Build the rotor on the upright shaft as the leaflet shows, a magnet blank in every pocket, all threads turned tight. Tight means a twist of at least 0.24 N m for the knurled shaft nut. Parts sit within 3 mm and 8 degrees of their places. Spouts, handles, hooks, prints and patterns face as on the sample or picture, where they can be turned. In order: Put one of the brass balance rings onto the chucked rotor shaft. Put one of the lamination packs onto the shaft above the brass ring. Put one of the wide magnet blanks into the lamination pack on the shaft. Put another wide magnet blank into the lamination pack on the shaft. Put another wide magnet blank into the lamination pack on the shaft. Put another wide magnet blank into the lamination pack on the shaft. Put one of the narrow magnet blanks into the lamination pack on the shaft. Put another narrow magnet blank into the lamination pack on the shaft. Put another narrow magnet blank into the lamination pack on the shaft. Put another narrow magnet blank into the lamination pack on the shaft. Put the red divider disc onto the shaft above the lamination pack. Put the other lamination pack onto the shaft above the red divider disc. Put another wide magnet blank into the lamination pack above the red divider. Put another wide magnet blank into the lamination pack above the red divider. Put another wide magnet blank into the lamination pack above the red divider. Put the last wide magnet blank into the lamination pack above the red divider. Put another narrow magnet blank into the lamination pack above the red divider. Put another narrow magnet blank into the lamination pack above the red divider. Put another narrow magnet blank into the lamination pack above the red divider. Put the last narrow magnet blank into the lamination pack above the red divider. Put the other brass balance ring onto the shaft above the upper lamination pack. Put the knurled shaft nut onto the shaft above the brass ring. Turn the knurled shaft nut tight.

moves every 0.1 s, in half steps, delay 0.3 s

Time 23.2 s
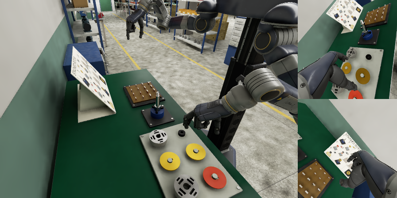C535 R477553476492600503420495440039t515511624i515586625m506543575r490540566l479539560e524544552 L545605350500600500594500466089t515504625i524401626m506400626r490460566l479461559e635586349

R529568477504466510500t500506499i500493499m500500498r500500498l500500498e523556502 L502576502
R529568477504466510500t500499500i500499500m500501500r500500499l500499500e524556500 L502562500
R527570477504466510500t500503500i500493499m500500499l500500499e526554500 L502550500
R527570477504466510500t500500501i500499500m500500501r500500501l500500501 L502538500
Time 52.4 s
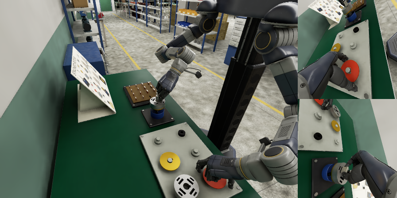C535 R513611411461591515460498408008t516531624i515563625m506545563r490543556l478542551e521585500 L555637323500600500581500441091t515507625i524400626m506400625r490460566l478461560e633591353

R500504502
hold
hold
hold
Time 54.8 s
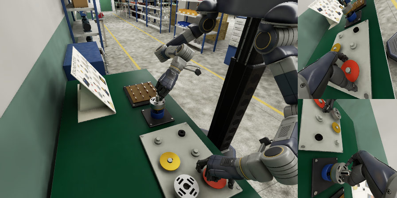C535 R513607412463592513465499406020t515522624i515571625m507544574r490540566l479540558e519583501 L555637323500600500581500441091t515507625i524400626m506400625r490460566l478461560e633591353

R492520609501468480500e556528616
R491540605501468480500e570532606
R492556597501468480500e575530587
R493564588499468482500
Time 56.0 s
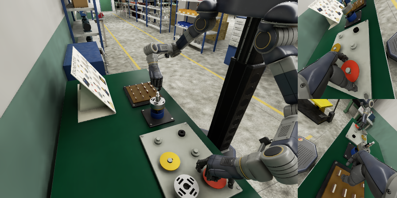C535 R509626460498600500532500405020t515522624i515571625m507544574r490540566l478539559e544591542 L555637323500600500581500441091t515507625i524400626m506400625r490460566l478461560e633591353

hold
hold
hold
hold
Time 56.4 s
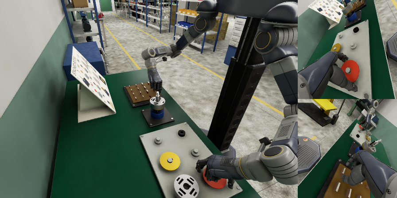C535 R509631460500600500536500407020t515522624i515571625m507544574r490540566l478539559e544592542 L555637323500600500581500441091t515507625i524400626m506400625r490460566l478461560e633591353

hold
R502512502e500500502
R500526502t500504500i500497500e504504499
R500526502e506506497
R500518500t500504500i500497500
Rt500504500i500496500
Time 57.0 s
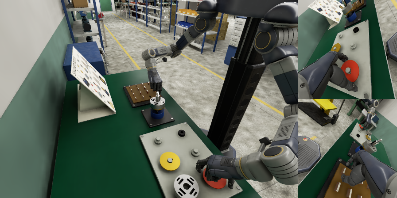C535 R509632460500600500536500407020t515522624i515571625m507544574r490540566l478539559e544592542 L555637323500600500581500441091t515507625i524400626m506400625r490460566l478461560e633591353

R502500502
Rt500503500i500496500
Ri500498500
Rt500508498i501492498m500500498r500500498l501500498
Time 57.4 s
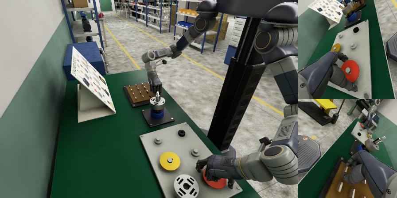C535 R509636460500600500536500407013t515527624i515567625m507544574r490540566l478539559e545593541 L555637323500600500581500441091t515507625i524400626m506400625r490460566l478461560e633591353

Rt501514496i502487496m500500497r500500497
R500488502t501514496i502486496m500500497r500500497l501501497
R500474500500502500500t501515496i502486496m500500497r500500497
R501456496500508500500m500500497r500500497l500500498
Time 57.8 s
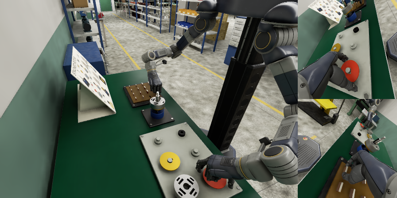C535 R509636460500600500536500407009t515530624i515564625m507544573r490540565l479539558e545593541 L555637323500600500581500441091t515507625i524400626m506400625r490460566l478461560e633591353

R500440490500514500500m500500497r500500497l500500498
R497430472500524500500m500500497r500500497l500500498
R494430450500534500500e463482486
R493436434498538500500t501513496i502487496m500500497r500501497l500501498e455482473
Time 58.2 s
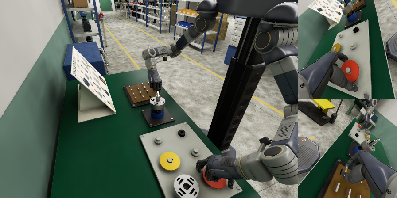C535 R509630460500600500533500406008t515531624i515564625m507544569r490540561l479540556e544592542 L555637323500600500581500441091t515507625i524400626m506400625r490460566l478461560e633591353

R490442427498538500500t501512496i502488496m500500497l500501498e449482464
R489448421500538500500m500500497
R490456418500538500500m500501498r499501499l500501499
R490464416498538500500t502514496i502487496
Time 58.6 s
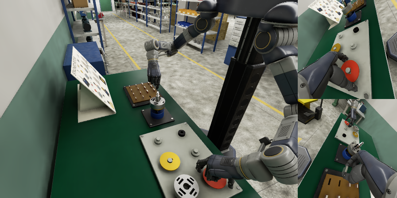C535 R507614448500600500508500400008t515531624i515564625m507544565r491541558l479540553e537588539 L555637323500600500581500441091t515507625i524400626m506400625r490460566l478461560e633591353

R490472415498536500500i502486496r499502499l500501499
R490490416500536500500
R489510425500534500500
R494528454498524500500e494504463
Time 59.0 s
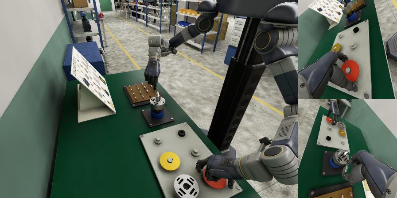C535 R504605429500600500480500402009t515531624i516564625m507545563r490542556l478542551e525584527 L555637323500600500581500441091t515507625i524400626m506400625r490460566l478461560e633591353

R499534484498514502500
R500524502
hold
hold
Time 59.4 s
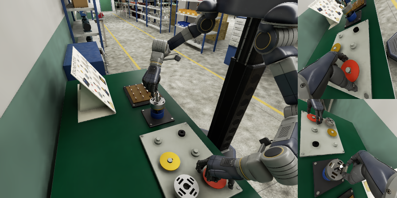C535 R503609416500600500460501408008t516531624i516564625m507545563r490543556l478542551e520582514 L555637323500600500581500441091t515507625i524400626m506400625r490460566l478461560e633591353

hold
hold
hold
hold
R501500504498500498500
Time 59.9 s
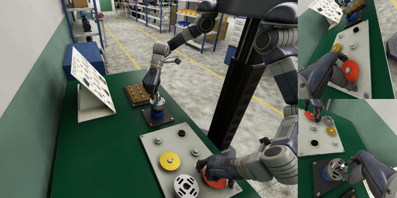C535 R503611416500600500459500409008t516531624i516564625m507545563r490543556l478542551e521584514 L555637323500600500581500441091t515507625i524400626m506400625r490460566l478461560e633591353

R499502504
R498504502
R500504502
R502506502
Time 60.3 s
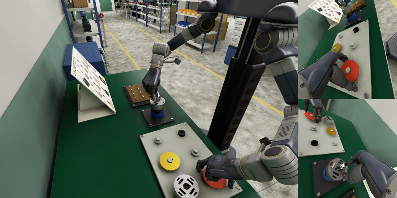C535 R502611416500600499459500409008t516531624i516564625m507545563r490543556l478542551e521584514 L555637323500600500581500441091t515507625i524400626m506400625r490460566l478461560e633591353

R500506502
R500504502
hold
hold
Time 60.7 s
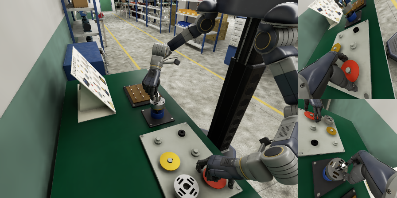C535 R502612416501600499459500409008t516531624i516564625m507545563r490543556l478542551e522585514 L555637323500600500581500441091t515507625i524400626m506400625r490460566l478461560e633591353

hold
R501502504
R501504504t501511497i501489497
R502504502t500504499i500496499
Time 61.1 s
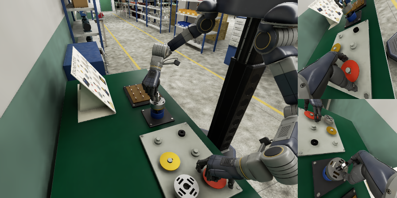C535 R502613416501600499459500409009t516531624i516563625m507545563r490543556l478542551e522585514 L555637323500600500581500441091t515507625i524400626m506400625r490460566l478461560e633591353

R502502502t500499500i500501500
Rt500498500i500502500
Rt500497500i500503500
Rt500496500i500504500
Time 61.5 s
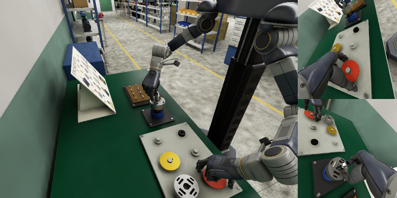C535 R502613416500600499459500409009t516530624i515564625m507545563r490543556l478542551e522586514 L555637323500600500581500441091t515507625i524400626m506400625r490460566l478461560e633591353

Rt500495500i500504500m500499505r500498504l500498504
Ri500503500m500499506r500499504l500499503
Rm499500506r500498507l501498505
Rm499500506l501500503
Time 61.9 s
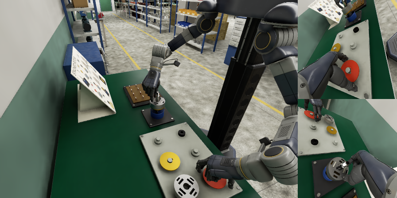C535 R502614416500600499459500409016t516526624i515568625m507545563r490543556l478542551e523586514 L555637323500600500581500441091t515507625i524400626m506400625r490460566l478461560e633591353

Rm500500502r500501503l500500503
Rm500500502r500500502l500500502
R501494506m500500502r500500502
R499480516499494504500l501500501
